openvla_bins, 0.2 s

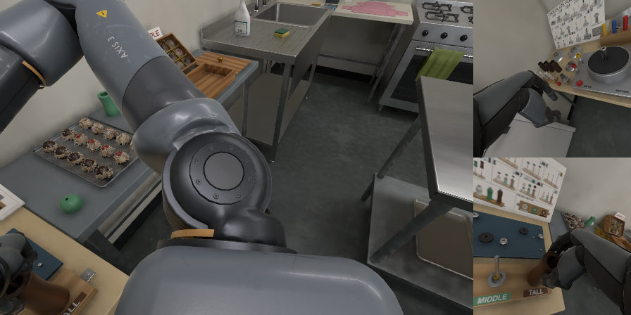R -356 205 358, -13 73 67, -56 -61 56, 46, tips 16 14 124, 26 76 125, 6 77 125, -14 42 57. L -422 564 -141, -1 71 70, 91 -28 29, 10, tips 16 -28 123, 25 -65 125, 6 -43 74, -13 -40 67. Base. Head -86 46. Camera 1396, 0 -70 -72

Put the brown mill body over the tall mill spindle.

128 128 128 128 128 128 136 128 125 128 128 131 128 128 131 128 128 128 129 128 128 128 128 128 128 27 128 128 128 128 128 128 128 128 128 128 128 128 128 128 128 128 128
